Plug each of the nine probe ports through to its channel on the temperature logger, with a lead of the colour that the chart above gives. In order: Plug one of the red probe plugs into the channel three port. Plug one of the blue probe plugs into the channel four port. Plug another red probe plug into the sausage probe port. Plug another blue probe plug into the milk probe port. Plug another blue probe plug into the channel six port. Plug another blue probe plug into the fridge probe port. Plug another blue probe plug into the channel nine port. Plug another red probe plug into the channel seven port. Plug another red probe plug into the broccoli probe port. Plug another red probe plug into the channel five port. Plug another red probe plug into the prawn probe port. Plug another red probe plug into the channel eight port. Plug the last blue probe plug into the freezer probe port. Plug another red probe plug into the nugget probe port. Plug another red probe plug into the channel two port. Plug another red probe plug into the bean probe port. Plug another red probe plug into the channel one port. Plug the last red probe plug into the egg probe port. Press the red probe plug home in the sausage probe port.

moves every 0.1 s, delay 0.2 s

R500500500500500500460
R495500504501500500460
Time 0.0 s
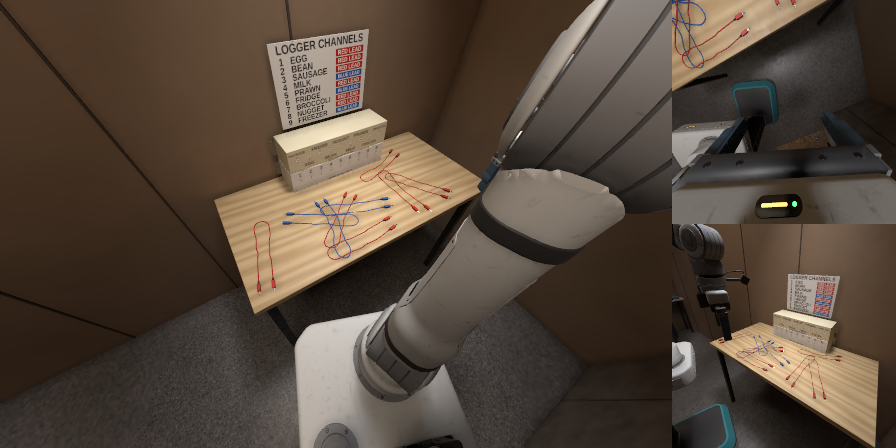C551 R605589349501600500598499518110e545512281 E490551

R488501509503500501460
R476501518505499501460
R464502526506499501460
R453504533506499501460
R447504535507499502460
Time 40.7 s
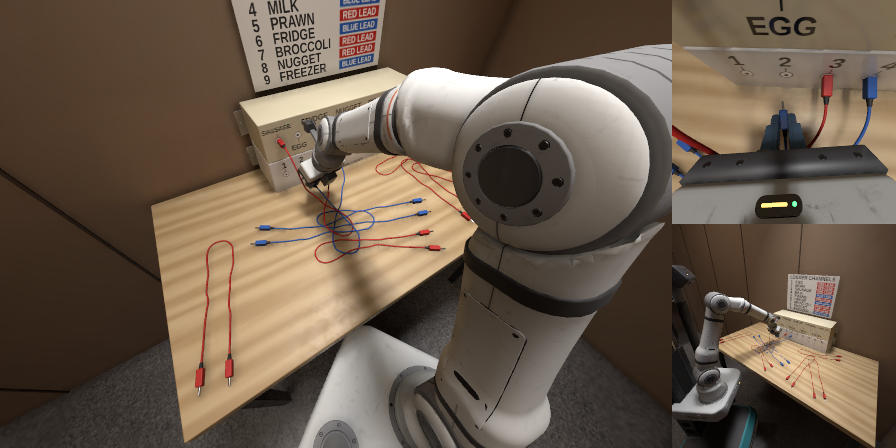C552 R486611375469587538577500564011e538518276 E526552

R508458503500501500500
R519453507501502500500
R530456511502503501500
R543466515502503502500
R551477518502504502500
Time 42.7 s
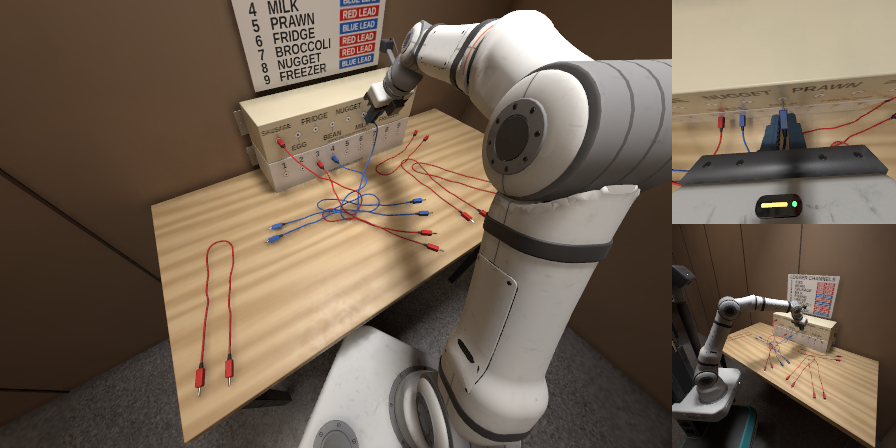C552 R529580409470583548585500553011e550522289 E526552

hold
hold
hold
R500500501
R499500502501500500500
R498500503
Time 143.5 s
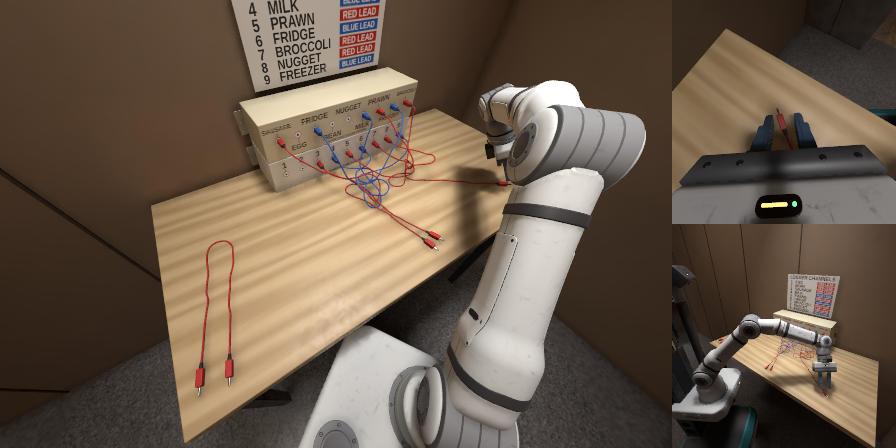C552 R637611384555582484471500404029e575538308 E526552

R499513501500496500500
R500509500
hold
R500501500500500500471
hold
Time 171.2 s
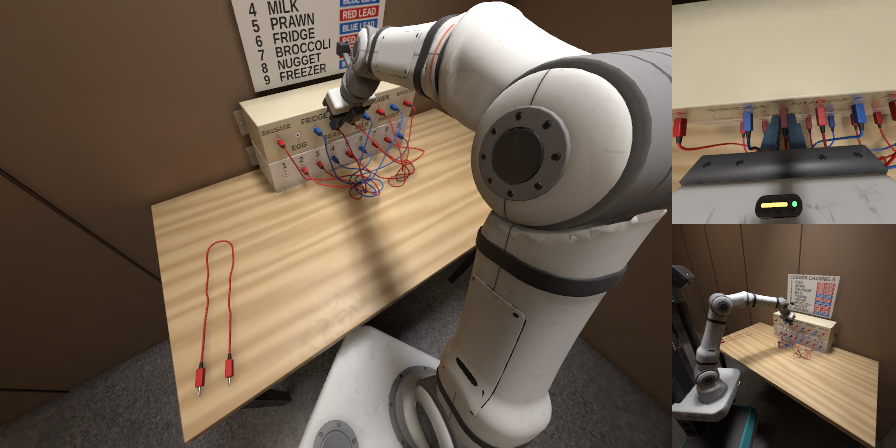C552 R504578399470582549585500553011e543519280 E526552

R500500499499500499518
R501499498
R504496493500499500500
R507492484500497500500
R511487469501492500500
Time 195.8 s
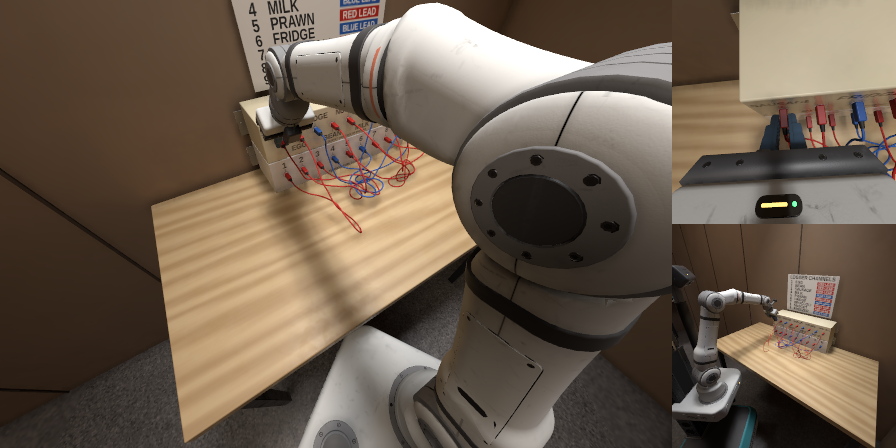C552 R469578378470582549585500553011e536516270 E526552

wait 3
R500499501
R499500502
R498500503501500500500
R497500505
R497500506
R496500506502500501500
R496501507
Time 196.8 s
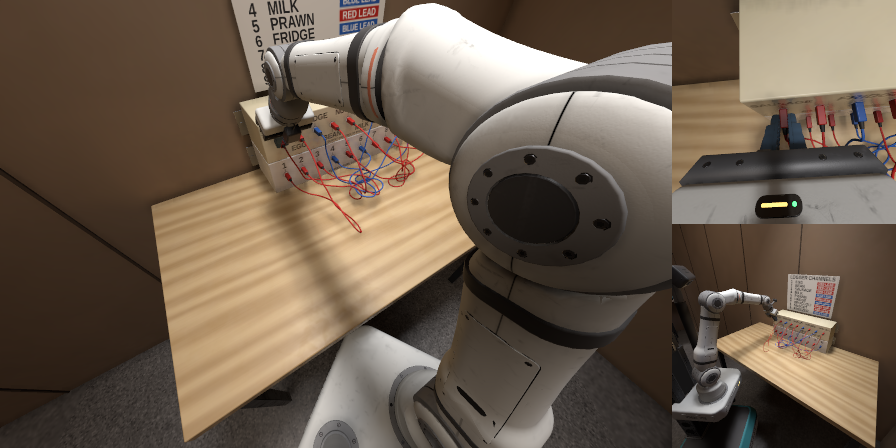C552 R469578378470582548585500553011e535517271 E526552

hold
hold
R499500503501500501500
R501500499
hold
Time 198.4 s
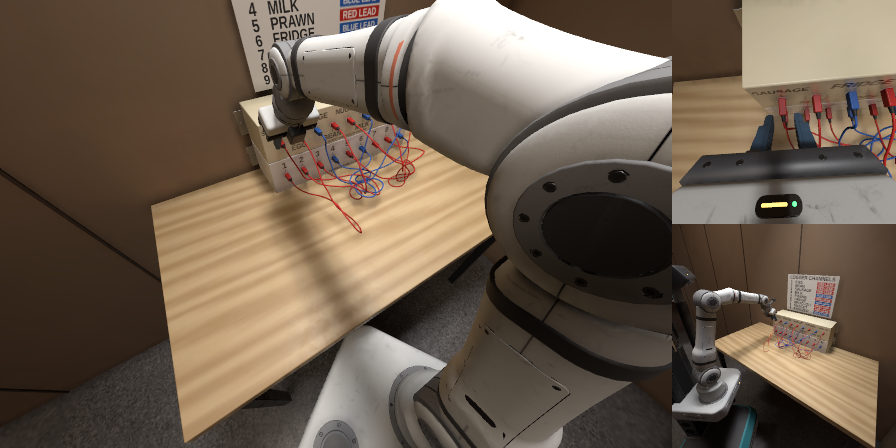C552 R474575372470582549585500553029e540514264 E526552

R561487482495500498500
R565492492495500497500
R566495499495500496500
R567495501495500496500
R567495502495500497500
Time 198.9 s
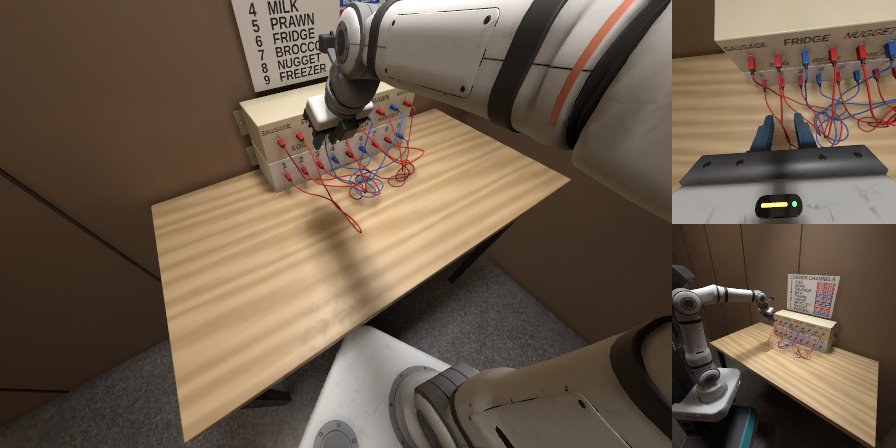C552 R501567360472585544585500553029e551511247 E526552

R568495503495500497500
R567496503495501497500
R568497503495501496500
R568496503496500496500
R567496503496500496500
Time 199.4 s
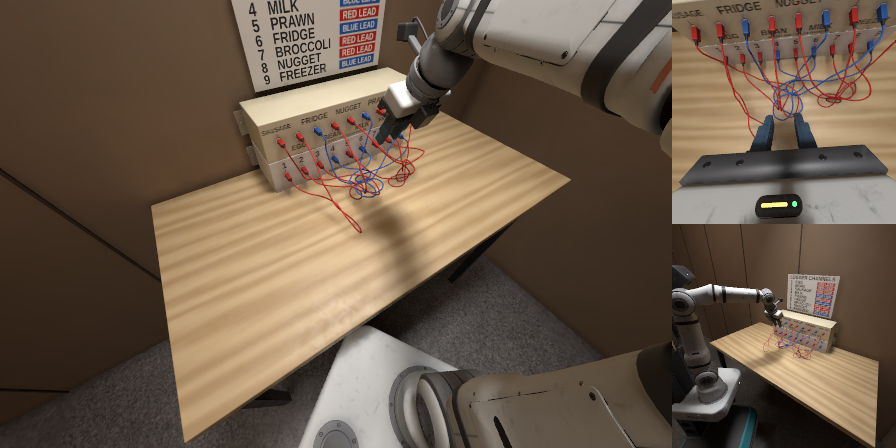C552 R535565360477590537585500553029e553511246 E526552

R560496502496500497500
R551497502496500498500
R538498502497500498500
R525499502
R512499501
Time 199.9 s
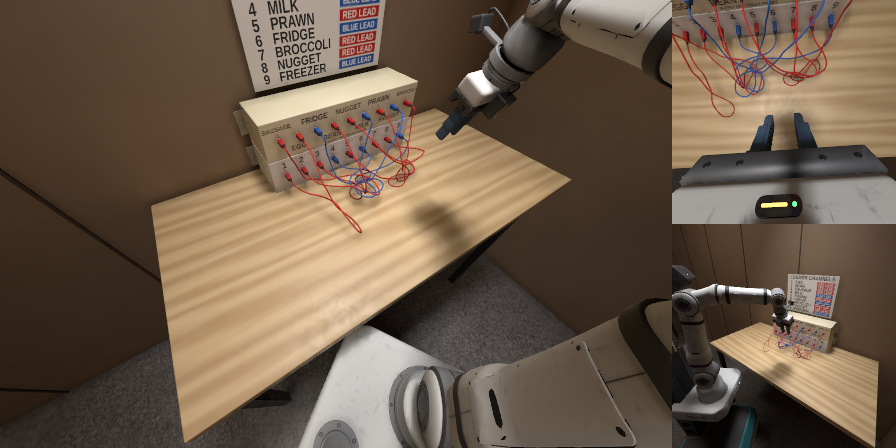C552 R566563361481593530585500553029e555511253 E526552

hold
hold
hold
hold
hold
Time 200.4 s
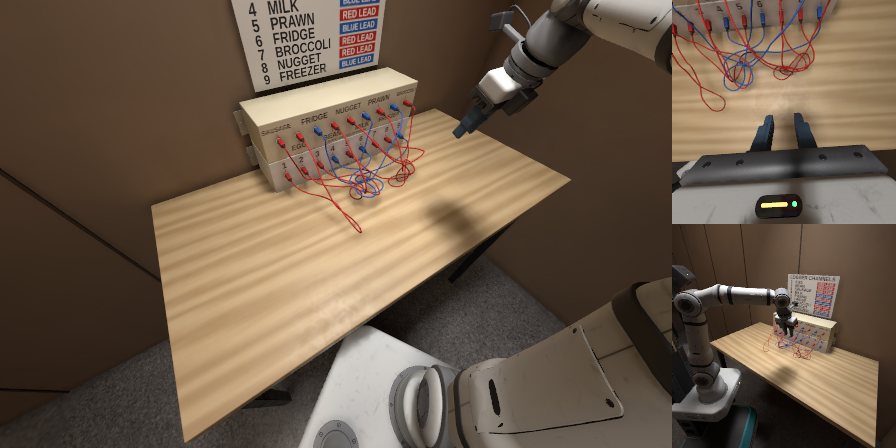C552 R572562361482594529585500553029e556512255 E526552

hold
hold
hold
hold
hold
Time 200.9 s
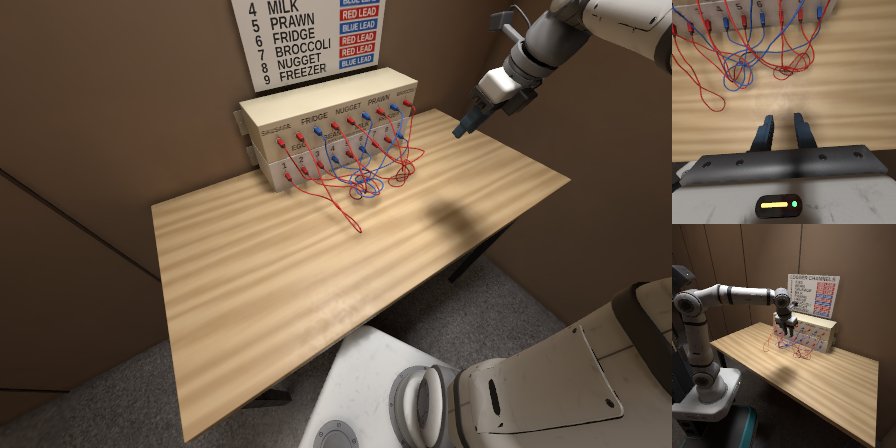C552 R572562362482594529585500553029e556512255 E526552

hold
hold
hold
hold
hold
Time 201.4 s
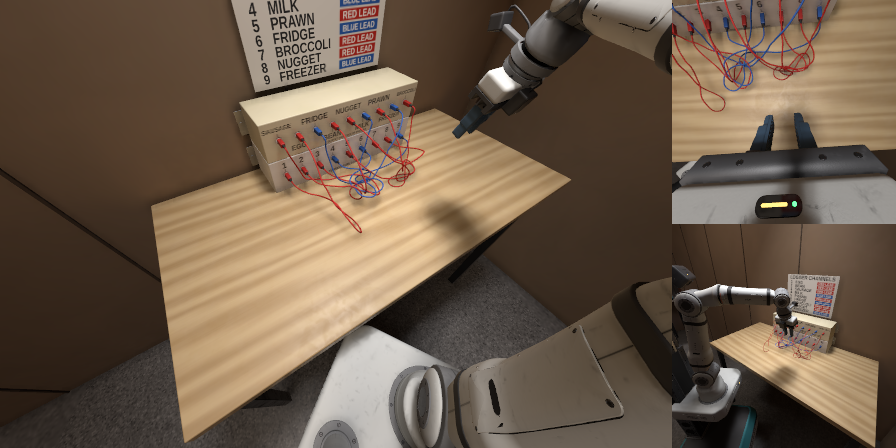C552 R572562362482594529585500553029e556512255 E526552

done
